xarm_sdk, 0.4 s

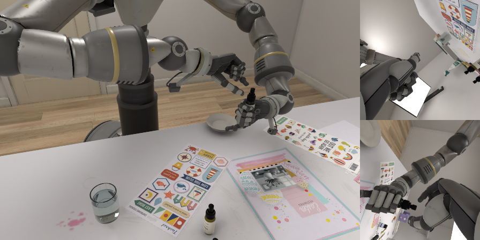R 485 -156 1005, 84 10 -54, -6 99 9, 21, tips 13 16 104, 13 63 105, 6 37 62, -8 34 55, -18 33 50. L 521 -196 918, 27 -96 8, 96 26 -8, 0, tips 45 -84 65, 20 -39 47, 4 -28 51, -10 -27 50, -24 -36 60. Camera 635 -760 1293, -40 74 -54, 88 48 0
right.set_servo_cartesian([484.8, -156.3, 1004.8, 170.7, 57.0, 175.7])
right.set_gripper_position(221)
right.move_thumb(12.6, 16.3, 104.3)
right.move_index(12.6, 62.9, 105.0)
right.move_middle(5.6, 36.9, 61.9)
right.move_ring(-8.4, 33.6, 55.3)
right.move_little(-17.9, 32.9, 50.0)
left.set_servo_cartesian([520.9, -196.0, 917.8, -44.7, 83.3, -119.1])
left.set_gripper_position(0)
left.move_thumb(45.3, -84.4, 65.4)
left.move_index(19.7, -38.6, 46.7)
left.move_middle(3.8, -27.8, 51.0)
left.move_ring(-9.7, -27.0, 50.0)
left.move_little(-23.7, -36.2, 59.8)

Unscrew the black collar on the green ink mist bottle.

right.set_servo_cartesian([496.9, -153.3, 1011.6, 170.9, 30.1, 157.3])
right.move_thumb(12.8, 16.3, 105.0)
right.move_index(12.6, 62.3, 104.7)
right.move_middle(5.6, 36.1, 61.2)
right.move_ring(-8.4, 33.5, 55.3)
right.move_little(-17.4, 32.9, 49.4)
left.set_servo_cartesian([535.7, -195.8, 919.4, -41.7, 82.1, -102.6])
left.move_thumb(46.0, -83.7, 65.2)
left.move_index(19.6, -40.0, 46.1)
left.move_middle(3.9, -32.1, 47.0)
left.move_ring(-9.6, -28.6, 47.2)
left.move_little(-24.2, -36.8, 59.0)
